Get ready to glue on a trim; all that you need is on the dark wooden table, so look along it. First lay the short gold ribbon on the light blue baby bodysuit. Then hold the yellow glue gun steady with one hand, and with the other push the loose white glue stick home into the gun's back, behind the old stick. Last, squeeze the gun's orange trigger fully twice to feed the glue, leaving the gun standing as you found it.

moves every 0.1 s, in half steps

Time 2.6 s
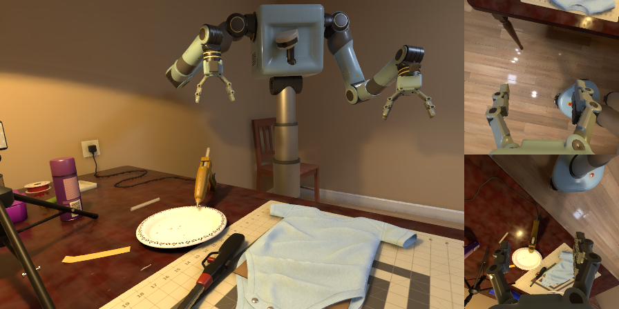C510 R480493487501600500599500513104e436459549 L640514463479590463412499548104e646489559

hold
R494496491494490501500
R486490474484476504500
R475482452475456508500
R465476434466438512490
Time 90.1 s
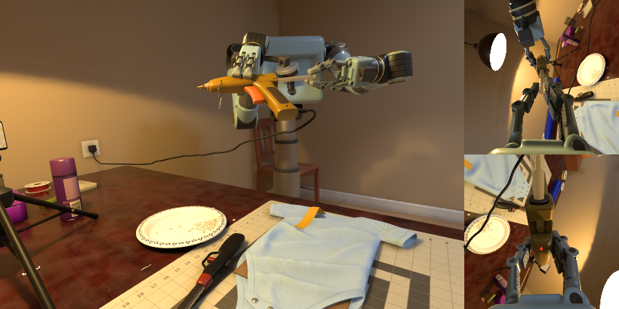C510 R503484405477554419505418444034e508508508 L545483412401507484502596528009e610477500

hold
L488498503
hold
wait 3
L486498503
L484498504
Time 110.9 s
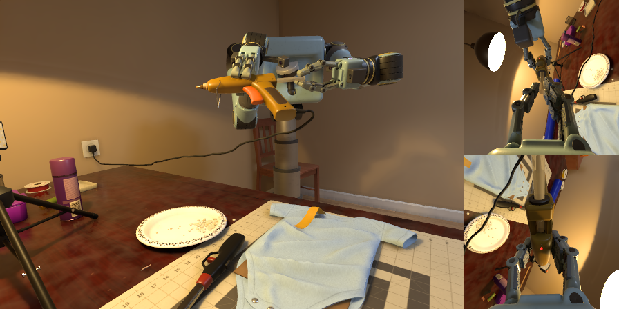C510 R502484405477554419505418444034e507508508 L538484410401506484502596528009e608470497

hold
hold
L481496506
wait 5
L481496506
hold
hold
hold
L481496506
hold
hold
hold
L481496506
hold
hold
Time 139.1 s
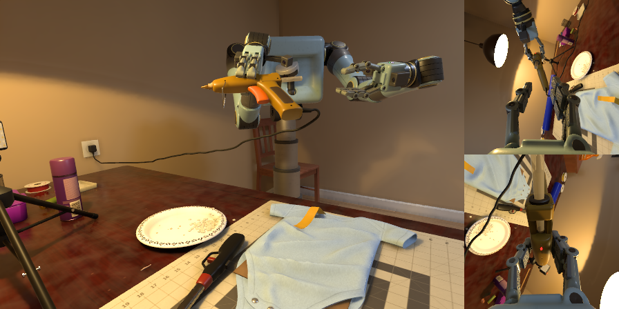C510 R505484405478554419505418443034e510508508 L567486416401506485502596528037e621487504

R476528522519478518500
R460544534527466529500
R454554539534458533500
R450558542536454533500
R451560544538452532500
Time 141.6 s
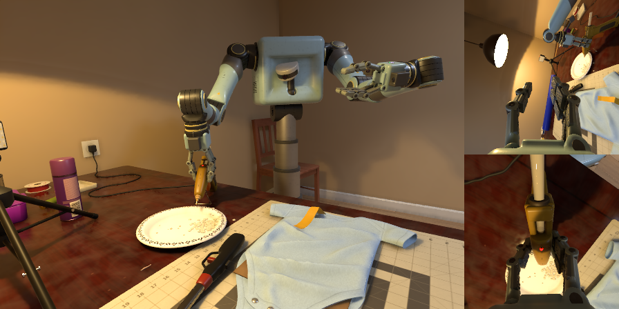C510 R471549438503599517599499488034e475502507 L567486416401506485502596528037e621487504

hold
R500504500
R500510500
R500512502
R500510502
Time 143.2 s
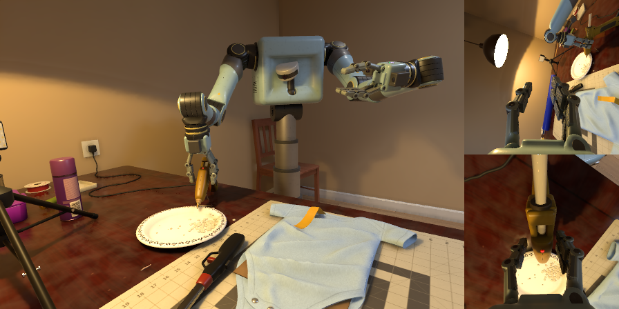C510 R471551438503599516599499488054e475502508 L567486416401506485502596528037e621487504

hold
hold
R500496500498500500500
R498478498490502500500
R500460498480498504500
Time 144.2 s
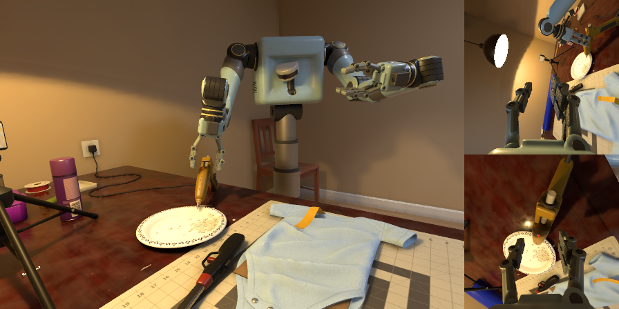C510 R474541436478598498593522529063e480508513 L567486416401506485502596528037e621487504

R529520500533434538510
R528522506541438538500
R529520510545442537518
R528516516551444536500
R527514520557446532507
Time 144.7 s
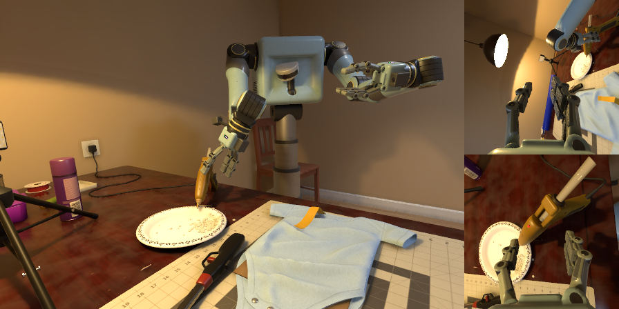C510 R481546438446583514556523580083e502509509 L567486416401506485502596528037e621487504

R524512523560450531500
R522512526562454531508
R517512529564456530500
R511512530566458530504
R504512534566462530500
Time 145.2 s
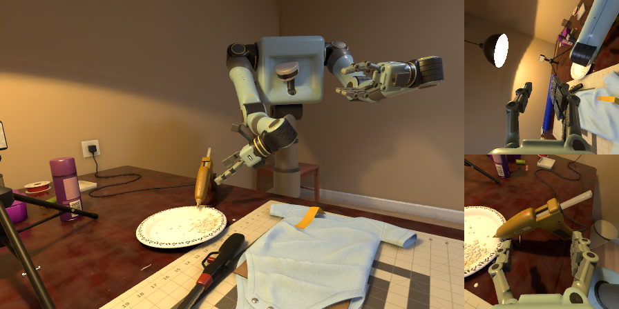C510 R485550445419552526518480596098e516506507 L567486416401506485502596528037e621487504

R498512535566466530500
R490512537566470530500
R485510534564474529500
R485506526551482525500
R490504519535488517500
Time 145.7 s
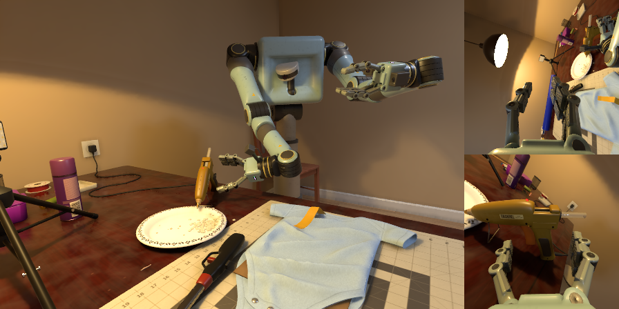C510 R482552453404515524508435576098e520506507 L567486416401506485502596528037e621487504

R496500509516494509500
hold
R500498500500500500500
hold
R497502503
R489512507
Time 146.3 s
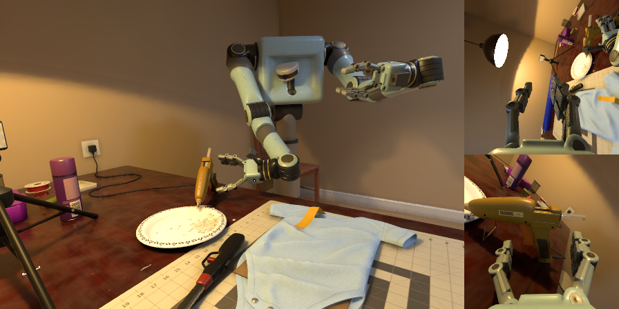C510 R482553454403512523508432573098e520506508 L567486416401506485502596528037e621487504

R480520511500500500497
R472518511
R467512509500500500496
R467506509
R471504509500500500486
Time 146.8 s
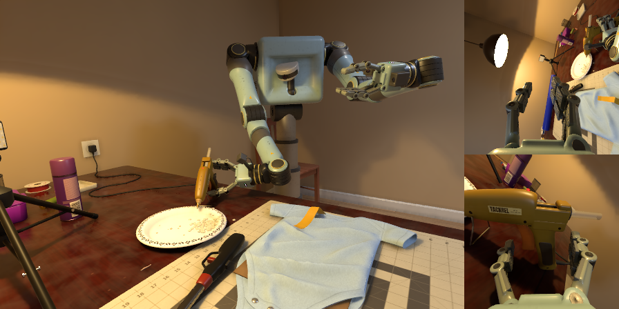C510 R474556456403512523509432573092e516509510 L567486416401506485502596528037e621487504

R482502504
R494502499500500500482
hold
R500500498500500500486
R500500500
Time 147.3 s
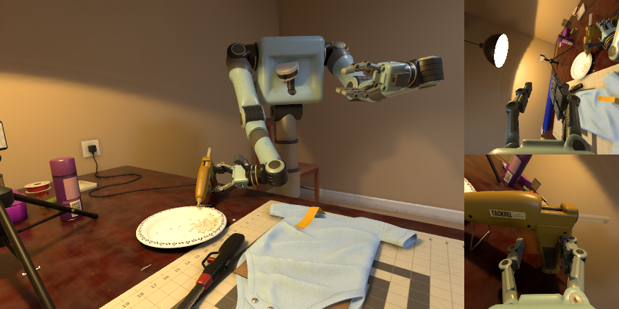C510 R473557456403512523509432572062e515509510 L567486416401506485502596528037e621487504

R501498504498500500485
R501496506
R501496506500500498490
R501498504498500498490
R501500504498500500490
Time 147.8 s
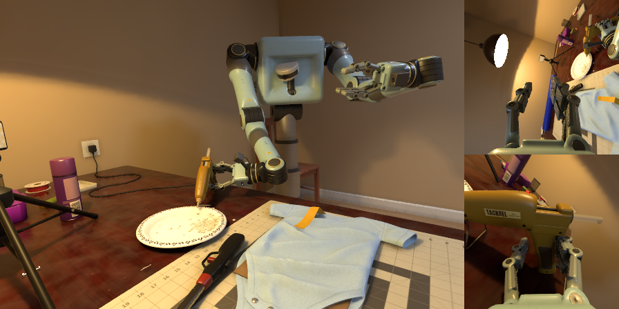C510 R473556457403512523508431572049e515511512 L567486416401506485502596528037e621487504

R500502502498500500490
hold
hold
hold
hold
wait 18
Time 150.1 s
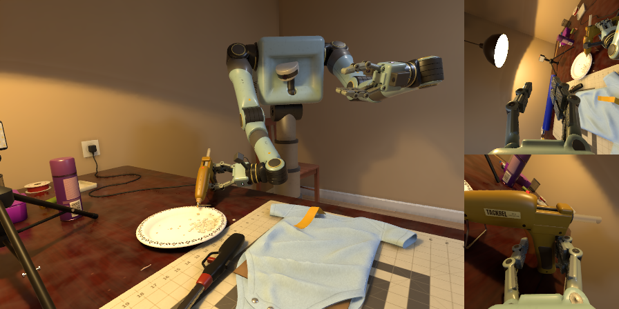C510 R473556457403512523509431572049e515511512 L567486416401506485502596528037e621487504

hold
hold
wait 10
R500502500496500499510
R500504498496500499515
R499504496498500500500
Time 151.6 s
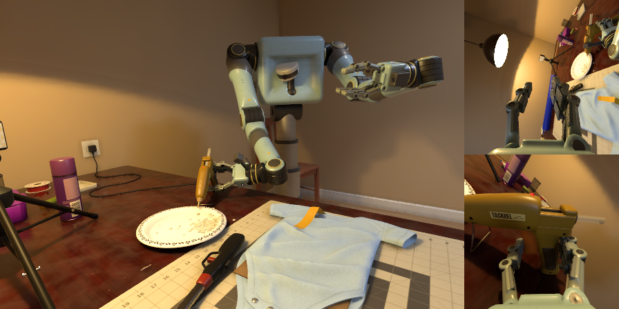C510 R473557457403513523508432573064e515511512 L567486416401506485502596528037e621487504

R499504496500500500506
R499504496
hold
hold
R500500502500500500490
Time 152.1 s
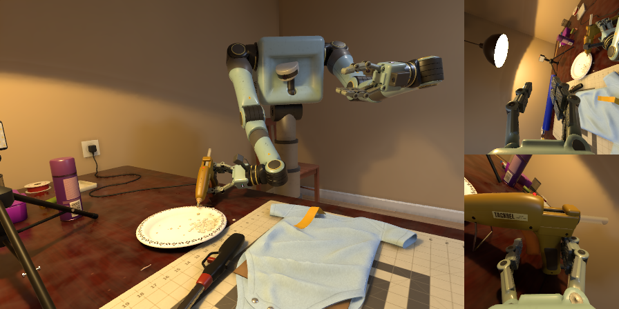C510 R473557456403513523508432573070e515509510 L567486416401506485502596528037e621487504

R500498502
R501496504500500500480
R501496506
R499498506
R499500504498500500490
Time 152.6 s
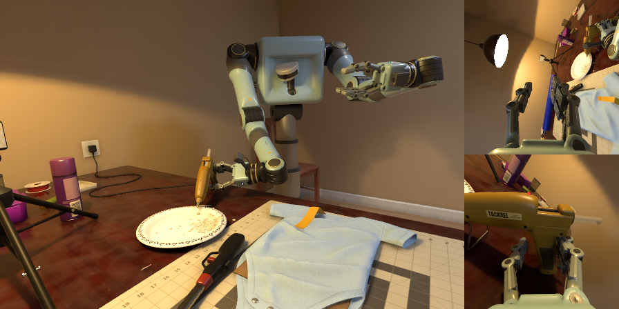C510 R473556457404512523509431572052e515510512 L567486416401506485502596528037e621487504

R501500504498500500490
R500502502496498501490
R500502500496498501490
hold
R498504500498500498500
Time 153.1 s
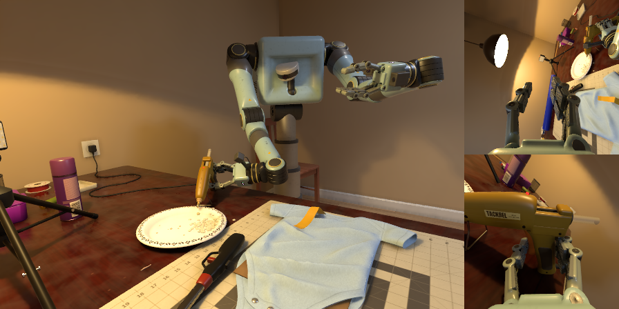C510 R473556457403512523509431572049e515511513 L567486416401506485502596528037e621487504

hold
hold
hold
hold
hold
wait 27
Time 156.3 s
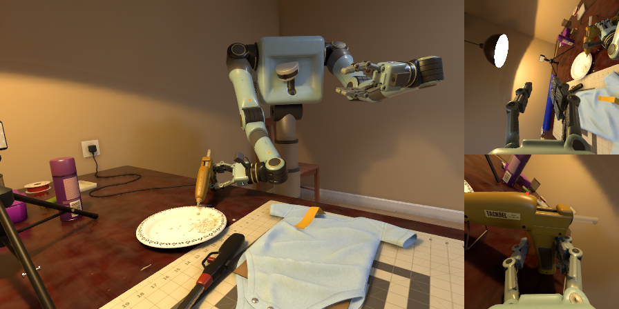C510 R473556457403512523508431572049e515511513 L567486416401506485502596528037e621487504

R500504500496500501510
R500506498496500501515
R499506494
R499504494498500500511
hold
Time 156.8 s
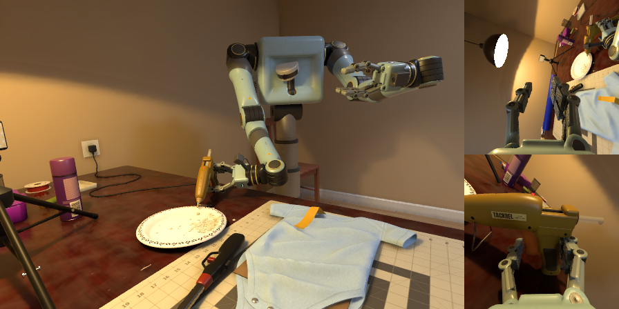C510 R473557456403512523509432573070e515509510 L567486416401506485502596528037e621487504

R500500500500500498532
R500498502
hold
hold
R502500500
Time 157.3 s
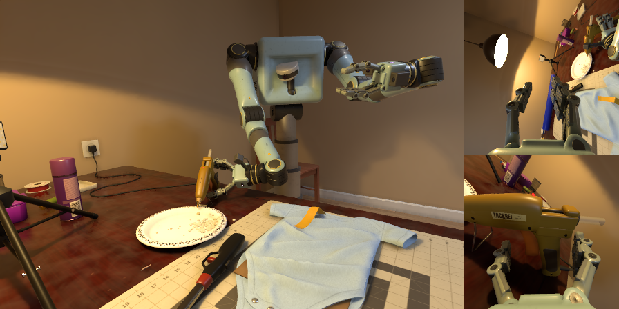C510 R473557456403513523508432573102e515509510 L567486416401506485502596528037e621487504

R516500496
R529498493
R539498491
R541500491
R536498494e524438443
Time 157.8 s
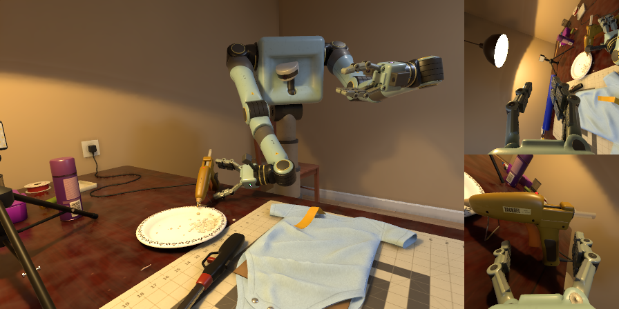C510 R479557455403512523508432573102e519503503 L567486416401506485502596528037e621487504

R522496499e516456462
Re505482485
hold
R498500500
hold
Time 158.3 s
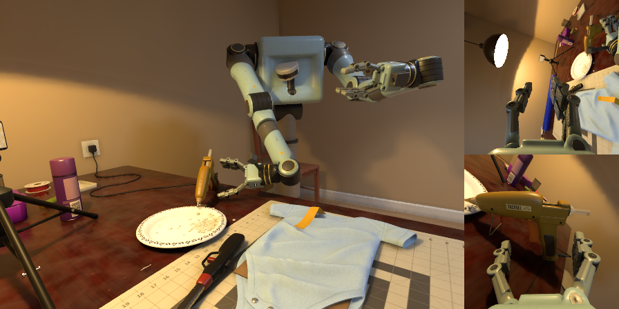C510 R483557454403513523508432573102e521497498 L567486416401506485502596528037e621486504

R502498498
R510492490500498498500e503524522
R520484481499496494500e507530529
R530478477498496492500e511520522
R533472472498494492500e516502509
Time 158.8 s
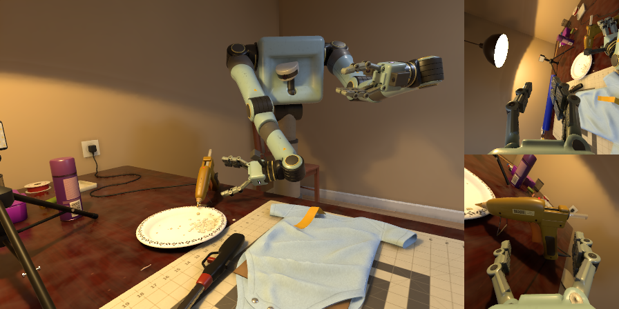C510 R486554451404516521504432574102e523501502 L567486416401506485502596528037e621486504

R532474470498494492500
R532474468498494490500
R532474470498494490500
R534474470498494490500
R532474470498494490500
